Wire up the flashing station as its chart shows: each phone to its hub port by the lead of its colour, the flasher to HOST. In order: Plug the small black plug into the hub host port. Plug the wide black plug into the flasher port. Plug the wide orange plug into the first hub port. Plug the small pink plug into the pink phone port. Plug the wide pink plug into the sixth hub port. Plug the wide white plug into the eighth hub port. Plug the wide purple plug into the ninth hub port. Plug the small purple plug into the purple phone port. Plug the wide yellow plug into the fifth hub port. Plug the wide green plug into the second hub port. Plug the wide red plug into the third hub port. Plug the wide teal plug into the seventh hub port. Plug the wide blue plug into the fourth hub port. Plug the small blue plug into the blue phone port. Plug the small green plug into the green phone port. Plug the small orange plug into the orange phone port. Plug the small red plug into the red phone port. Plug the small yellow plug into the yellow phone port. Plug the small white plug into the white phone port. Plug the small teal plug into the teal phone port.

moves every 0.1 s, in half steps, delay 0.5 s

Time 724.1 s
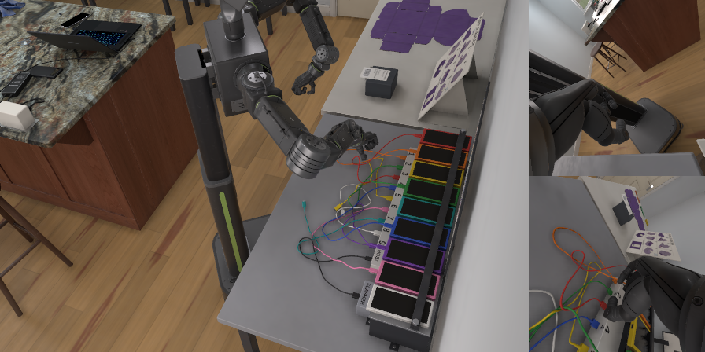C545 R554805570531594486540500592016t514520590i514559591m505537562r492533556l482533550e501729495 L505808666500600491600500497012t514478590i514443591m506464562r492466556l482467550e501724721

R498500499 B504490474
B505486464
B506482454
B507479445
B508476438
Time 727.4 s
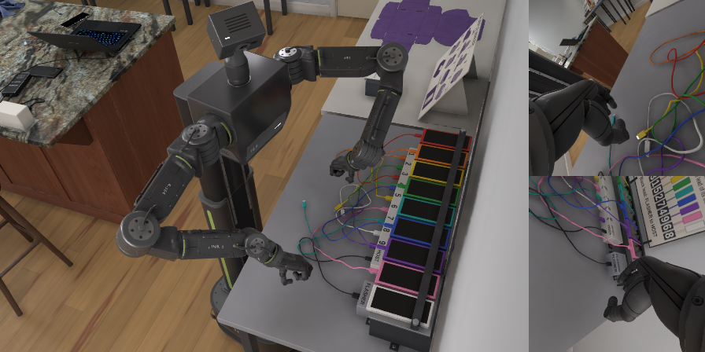C545 R488805449509594467596500528016t514520590i514559591m505537562r492533556l482533550e397729441 L530808548493600494562500422012t514478590i514443591m506464562r492466556l482467550e571724586

L502574501498502499500
L500546503
hold
hold
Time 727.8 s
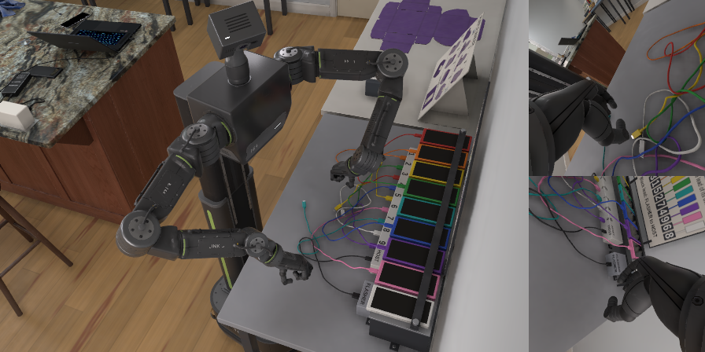C545 R488805449509594467596500528016t514520590i514559591m505537562r492533556l482533550e397729441 L530819547493600495562500422012t514478590i514443591m506464562r492466556l482467550e570731583

hold
hold
L494508501500502500500t500497500i500503500
L488516499t500498499i500502499l500500499
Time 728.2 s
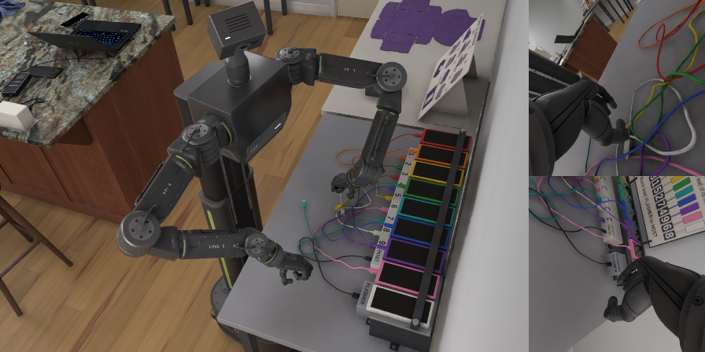C545 R488805449509594467596500528016t514520590i514559591m505537562r492533556l482533550e397729441 L531828547493600494561500421012t514478590i514443591m506464562r492466556l482467550e569737580

L483522499500504500500t501492497i501507497m500500498r500500498l500500498
L483524499500506500500t500499500i500501500m499500500r500499500l500500499
L487526500t501496499i501505499m500500499r500500499
L496530499t500503502i500499502m500500501r500500501l500500501
L500528497t500499500i500503500
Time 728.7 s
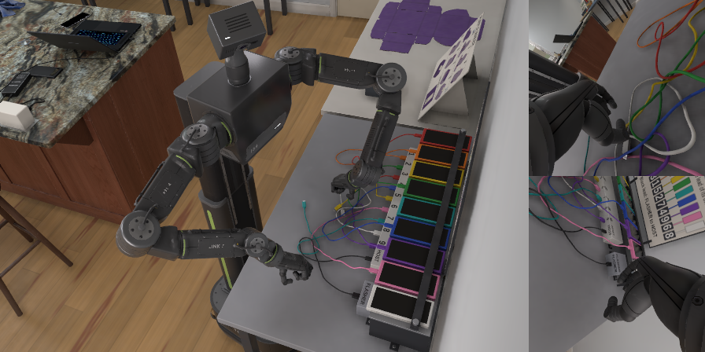C545 R488805449509594467596500528016t514520590i514559591m505537562r492533556l482533550e397729441 L530829547493600494561500421011t514477590i514444591m506464562r492466556l482467550e568738579

L504526495t500502501i500498501
L504520495i500498501
L504514495
hold
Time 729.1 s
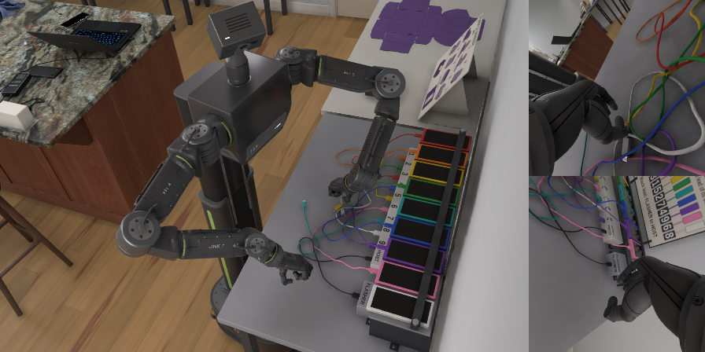C545 R488805449509594467596500528016t514520590i514559591m505537562r492533556l482533550e397729441 L528833547493600495559500419004t515473589i515448590m505464562r492466555l482467549e567741577

hold
hold
L500500503t500497500i500503500
Lt500495500i500505500
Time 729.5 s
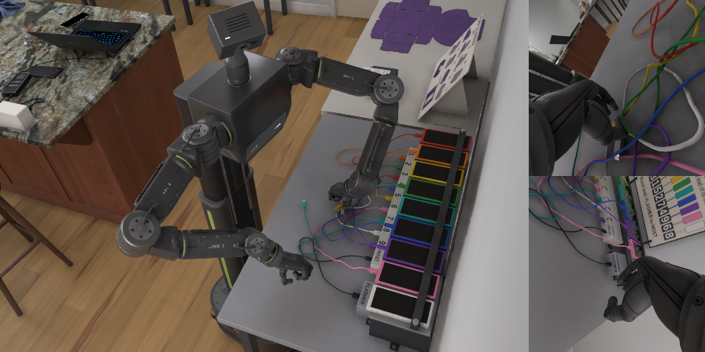C545 R488805449509594467596500528016t514520590i514559591m505537562r492533556l482533550e397729441 L528838545493600495559500419007t515474590i515447592m505464562r492466556l482467550e566744575

Li500505500
Li501505500
Lt500498500i501505500
Lt500498500i501505499
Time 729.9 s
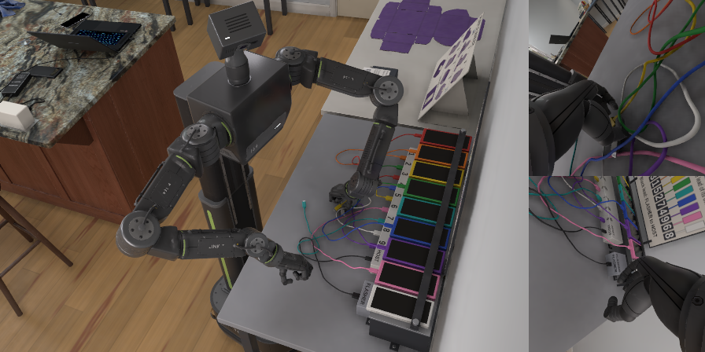C545 R488805449509594467596500528016t514520590i514559591m505537562r492533556l482533550e397729441 L529838545493600495559500419007t515475590i515446592m505464562r492466556l482467550e566745575

Lt500497500i500505499
Lt500496500i500505499
Lt500501500
Lt500498498i501503498
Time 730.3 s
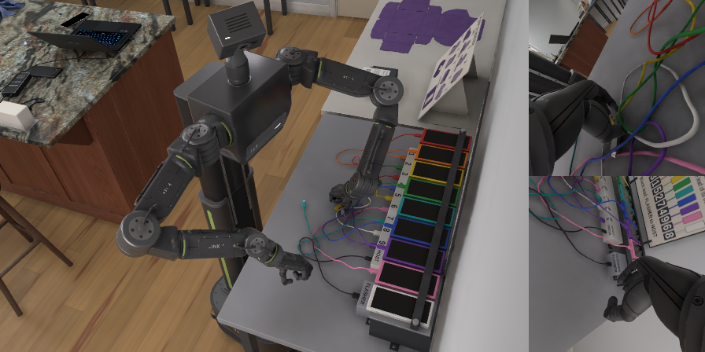C545 R488805449509594467596500528016t514520590i514559591m505537562r492533556l482533550e397729441 L529838545493600495559500419000t515470590i516452592m505464562r492466556l482467550e566745575

Lt500494497i501506496m500500498r500500498l500500498
Lt500492497i501506496m500500497l501500498
Lr500500497
Lm500500497l501499498
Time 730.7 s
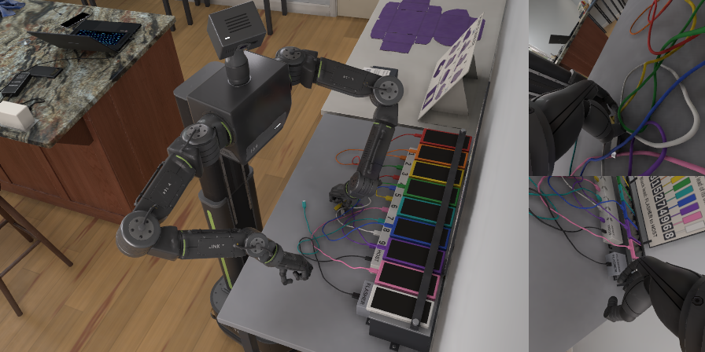C545 R488805449509594467596500528016t514520590i514559591m505537562r492533556l482533550e397729441 L529838545493600495559500419000t515469591i516456593m505464562r492466556l482467550e566745575

Lm500500497r500500498
Lr500500498l500500498
Lt501493496i502507495m500500497r500500498l500500498
Lr500500498
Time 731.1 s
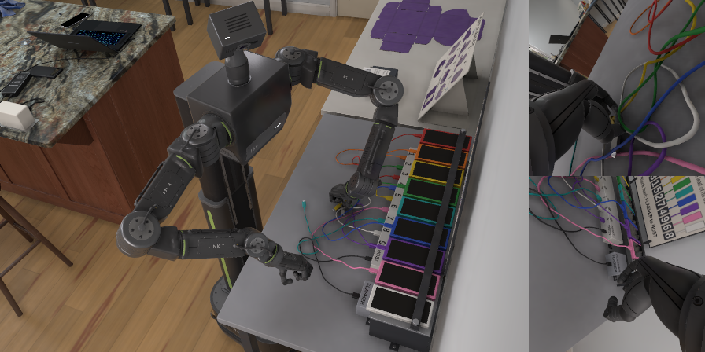C545 R488805449509594467596500528016t514520590i514559591m505537562r492533556l482533550e397729441 L529838545493600495559500419000t515469591i516457592m506463560r492466554l482467548e566745575

Lm500500498r500500498l500500498
Lt501492496i502508495m500500498r500500498
Ll500499498
Lm500499498r500499498
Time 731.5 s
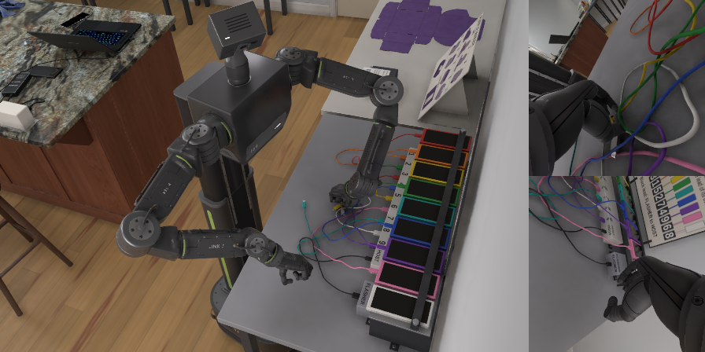C545 R488805449509594467596500528016t514520590i514559591m505537562r492533556l482533550e397729441 L529838545493600495559500419000t515468591i516457592m506463556r492466551l482466546e566745575

hold
Lt501491496
Lt501491495i502509494r499499499
L492498504e501492496
L481494505t501490495r499499500
L464494507r500499500
L450494509499502502500i502510494
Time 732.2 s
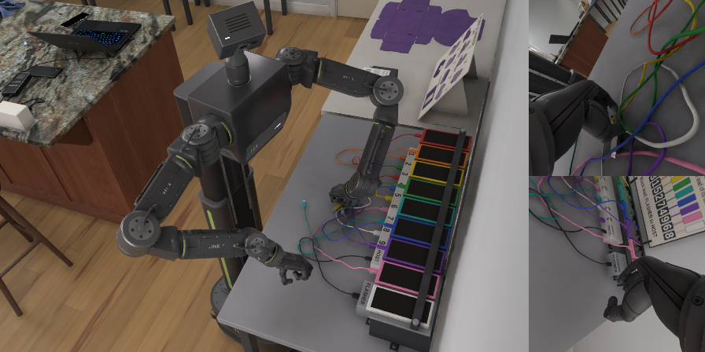C545 R488805449509594467596500528016t514520590i514559591m505537562r492533556l482533550e397729441 L529838545493600495559500419000t515468591i516457592m506462553r492466548l482465543e566745575

L443498508498502503500e494520501
L443500508t501490494i502510493e492530504
L447504506498502503500
L455506505498502503500
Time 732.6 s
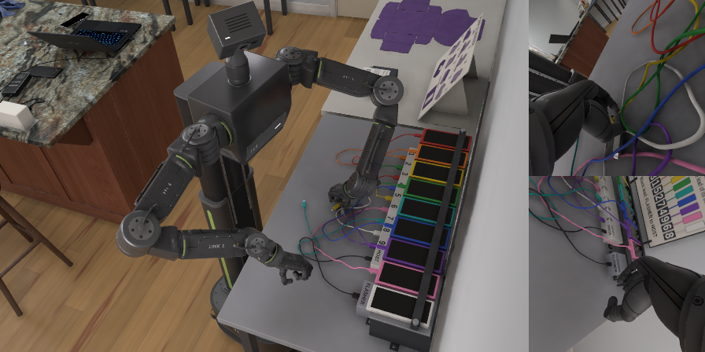C545 R488805449509594467596500528016t514520590i514559591m505537562r492533556l482533550e397729441 L526838545493600495559500419000t515468590i516457592m506462553r491465547l482465543e566744574

L465506503496500505500
hold
L490500503
hold
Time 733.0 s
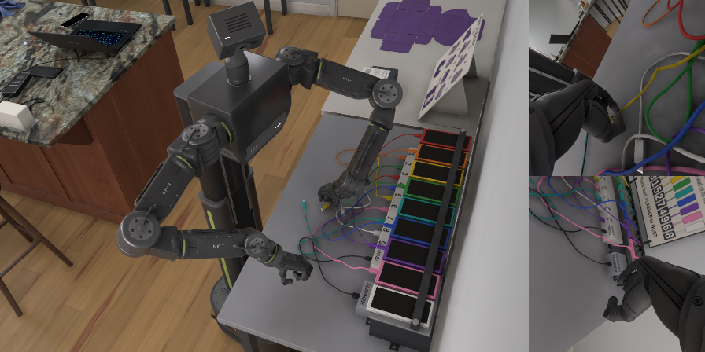C545 R488805449509594467596500528016t514520590i514559591m505537562r492533556l482533550e397729441 L517838546492599494558500418000t515468590i516457592m506462553r492464547l482465543e565747574

hold
hold
L500504503t500491495i501508494m500500501
L499506502t500499499i500499498m500501504r500500501l501501502
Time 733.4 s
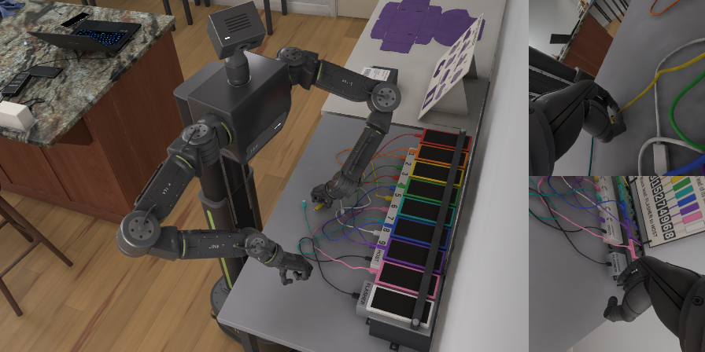C545 R488805449509594467596500528016t514520590i514559591m505537562r492533556l482533550e397729441 L512839546490599493558500418000t515468590i516457592m506462553r492464547l482465543e564749574

L499506502t499507501i498489500m500501507r500502506l500501504
Lt499511501i497486500m500499506r500502507l500501506
Lt499512501i497487500m500500505l500501505
L500500503t500507500i499494500m500500504r500500504
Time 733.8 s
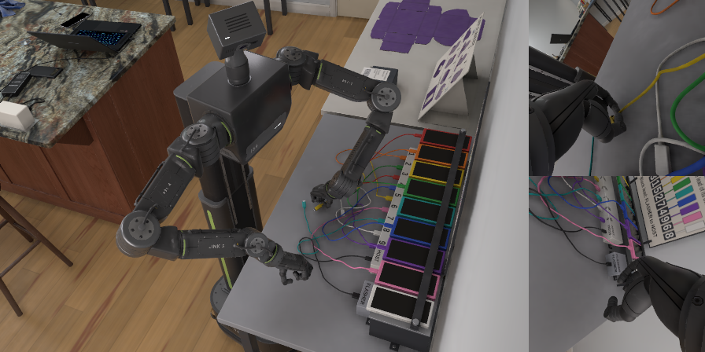C545 R488805449509594467596500528016t514520590i514559591m505537562r492533556l482533550e397729441 L512839547490599492558500418000t515468590i517457592m506462553r492464547l482465543e564750574

Lt500502500r500500502
L500498503
L499490502
L497480500
